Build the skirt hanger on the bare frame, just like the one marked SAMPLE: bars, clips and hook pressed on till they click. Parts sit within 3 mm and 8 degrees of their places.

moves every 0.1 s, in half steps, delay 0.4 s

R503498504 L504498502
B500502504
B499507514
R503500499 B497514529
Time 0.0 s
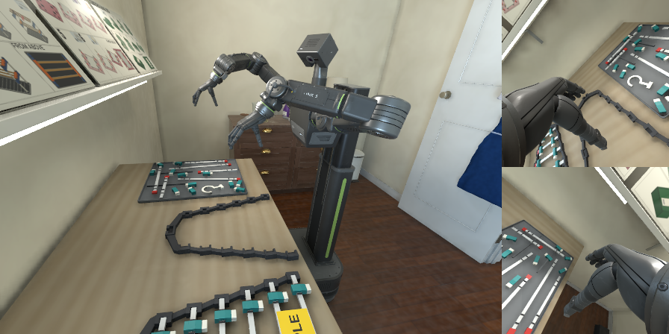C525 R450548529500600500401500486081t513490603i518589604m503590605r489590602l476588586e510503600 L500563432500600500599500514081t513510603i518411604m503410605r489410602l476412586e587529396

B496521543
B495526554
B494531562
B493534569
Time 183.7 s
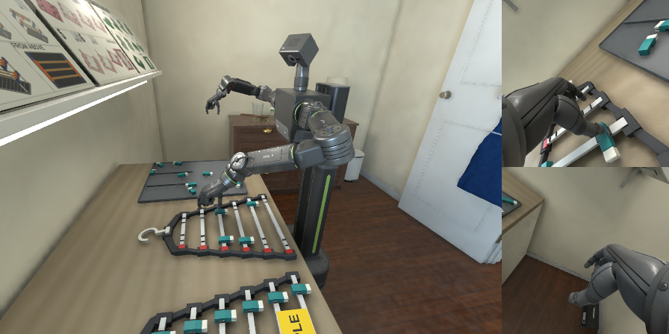C525 R445574609500600500400500507036t513506605i512572606m505536562r492534556l482533550e526549654 L469619421487599497597513522036t517494605i512428605m505463562r491466555l482467550e561550400

L497488510
L485482528500498500500
L471480550501494498500
L453484579502490496500
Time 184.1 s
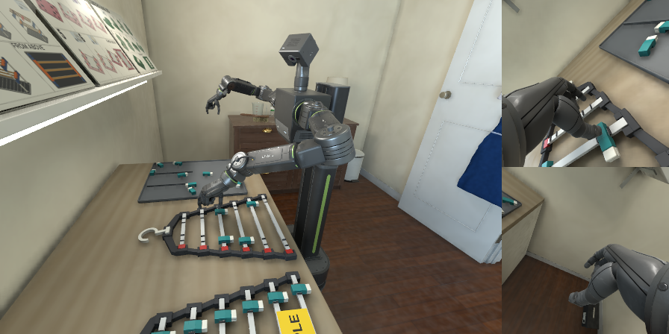C525 R445574609500600500400500507036t513506605i512572606m505536562r492534556l482533550e526549654 L469619421487599497597513522036t513494604i512428605m505463562r491466555l482467550e562550400

L440492602501488494500e379488524
L431496617501486494500e359486541
L425498625503484495500e350488557
L426498628503484495500e353498572
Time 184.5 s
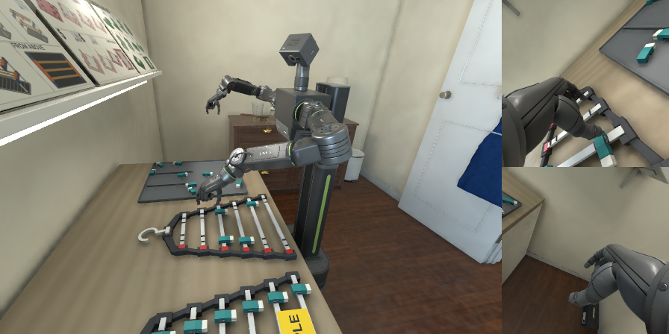C525 R445574609500600500400500507036t513506605i512572606m505536562r492534556l482533550e526549654 L466616425487599496596513523037t513495605i512427605m505463562r491466555l482467550e558549400

L425498630503484495500e358502588
L425498630503484495500e368506600
L425498630503484495500e380506606
L426498628503486495500e393500620
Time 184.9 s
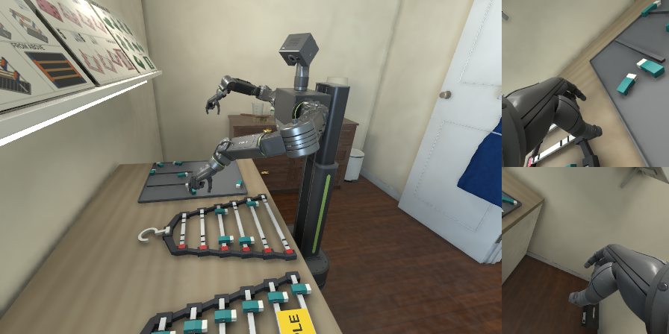C525 R445575609500600500400500507036t513506605i512572606m505536562r492534556l482533550e526549654 L455615444491600497594509532037t513495605i512427605m505463562r491466555l482467550e535547406

L429498625503486495500e406492627
L434500617504486497500e420486630
L442502601503488499500e438486621
L456510574503492499500e459498594
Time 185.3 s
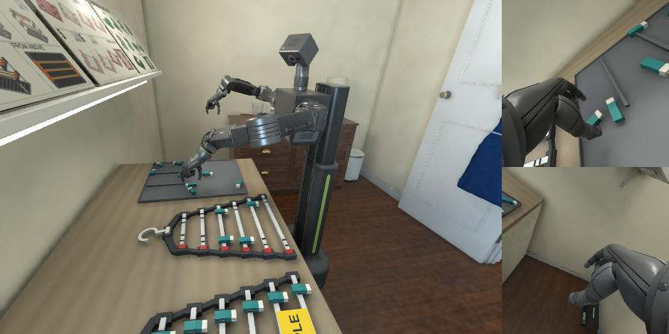C525 R445574609500600500400500507036t513506605i512572606m505536562r492534556l482533550e526549654 L441615468496600498591505541037t513495605i512427605m505463562r491466555l482467550e511547423

L472520549
L485522524502498501500
L495516509
hold
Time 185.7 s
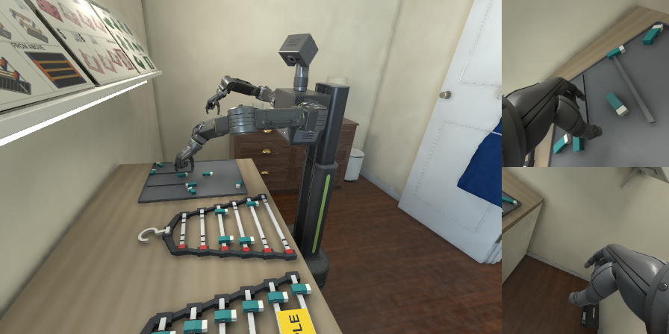C525 R445575609500600500400500507036t513506605i512572606m505536562r492534556l482533550e526549654 L428616489499600499587501549037t513495605i512427605m505463562r491466555l482467550e496546445

hold
L503500499500500500500
hold
hold
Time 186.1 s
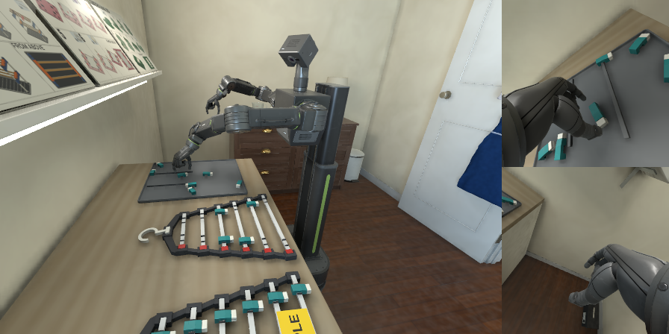C525 R445574609500600500400500507036t513506605i512572606m505536562r492534556l482533550e526549654 L424619496500600500586500551037t513495605i512427605m505463562r491466555l482467550e492548454

L502498496
hold
hold
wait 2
L504498497
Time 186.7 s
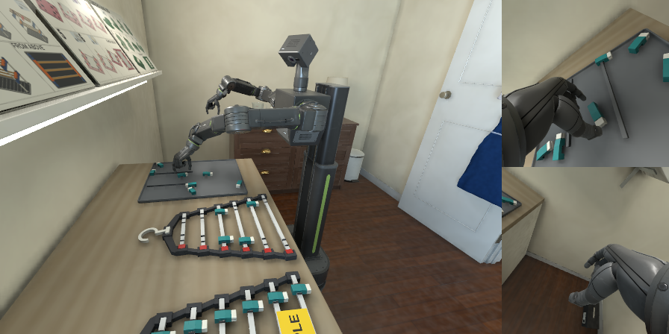C525 R445575609500600500400500507036t513506605i512572606m505536562r492534556l482533550e526550654 L424619496500600500586500551037t513495605i512427605m505463562r491466555l482467550e492548454

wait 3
L500502500
L499508502500498500500
L498522504
L501530503
L502526501
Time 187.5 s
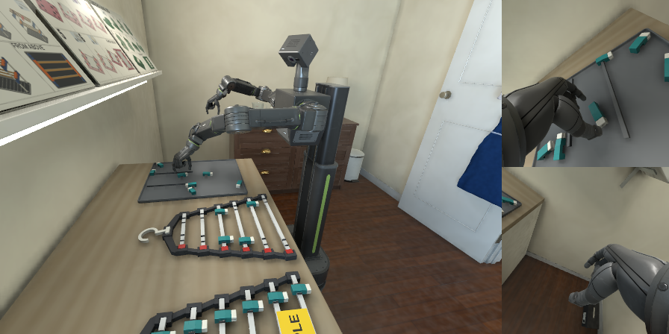C525 R445575609500600500400500507036t513506605i512572606m505536562r492534556l482533550e526550654 L424619495500600500586500551037t513495605i512427605m505463562r491466555l482467550e492548454

L503516499t500498500i500503500
L503508499t500496500i500505500
L503504499i500505500
Lt500496500i500505500
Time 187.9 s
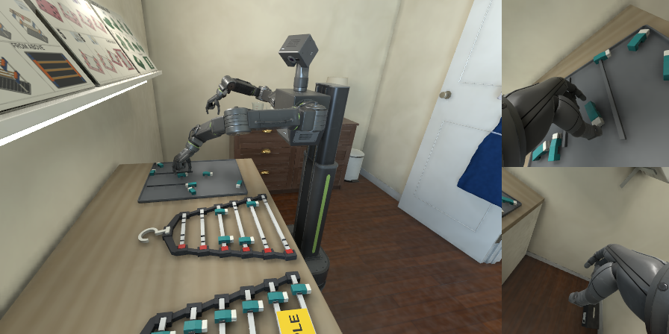C525 R445575609500600500400500507036t513506605i512572606m505536562r492534556l482533550e526550654 L424623496500600500586500552037t513495605i512427605m505463562r491466555l482467550e492550455

Lt500497500i500505500
Lt500497500i500505500
Lt500498500i501503500
Lt500492499i501508499m500500498r500500499l500500499
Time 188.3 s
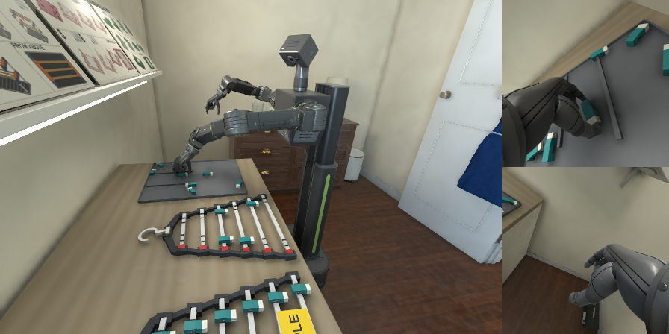C525 R445575609500600500400500507036t513506605i512572606m505536562r492534556l482533550e526550654 L424625496500600500586500552032t513492605i512431605m505463562r491466555l482467550e492552456

Lt501486498i502513498m500500497r500500497l501500498
L504492497t501485498i501514498
L504484497t501484498i501516497m500500497l501499498
L506462489r500500498l501500498
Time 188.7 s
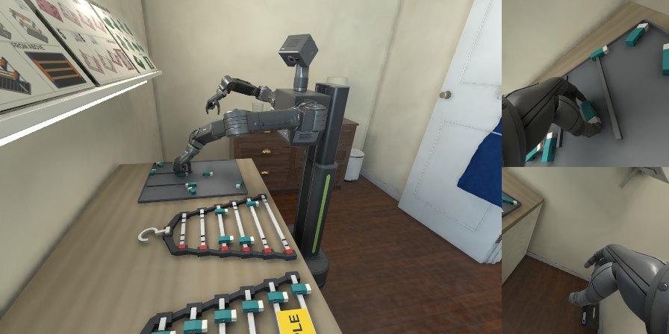C525 R445575609500600500400500507036t513506605i512572606m505536562r492534556l482533550e526550654 L424625496500600500586500552030t513491605i513434605m505463562r491466555l482467550e492552456

L507446479500502500500t501484498m500500497r500500498
L516442452500504500500r500500498l500500498e517458450
L524452425500508500500e528458429
L534470393500512500500m500500498r500500498l500500498e547464403
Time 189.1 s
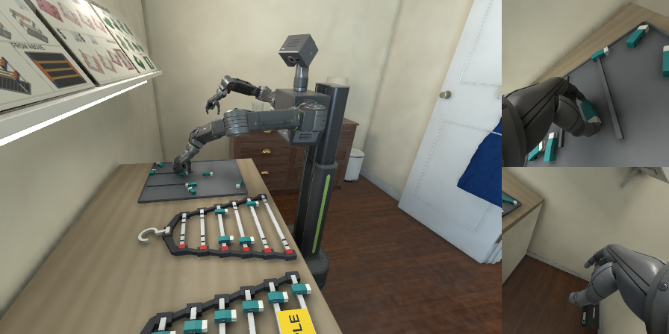C525 R445575609500600500400500507036t513506605i512572606m505536562r492534556l482533550e526550654 L424623496500600500586500552028t513489605i512435605m505463559r492466553l483467548e492551455

L540488372500514500500e559478393
L545496359501514498500
L547498355501514498500m500500498r500499498l500499499
L548498353500516500500
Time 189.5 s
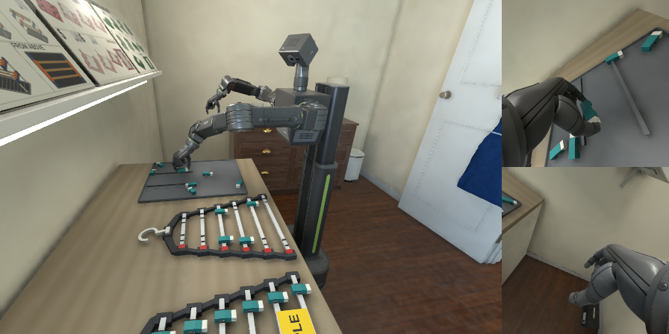C525 R445575609500600499400500507036t513506605i512572606m505536562r492534556l482533550e526549654 L427614487499600500587501549028t513489605i512435605m505463556r492466550l482467546e495545447

L548498353500516500500e595494410
L547500351500516500500e598494421
L546500353500514500500e596496433
L546500353498514499500
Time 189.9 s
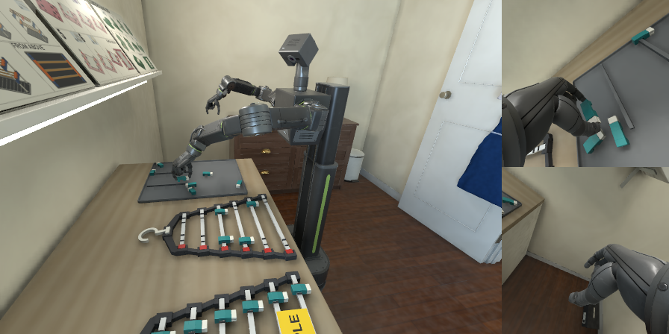C525 R445575609500600500400500507036t513506605i512572606m505536562r492534556l482533550e526549654 L434614462500600500591500541028t513489605i512435605m505463554r492466548l482467544e507542427

L546498357498514499500
L542500373500514500500
L535504392500512500500e564520473
L525516423
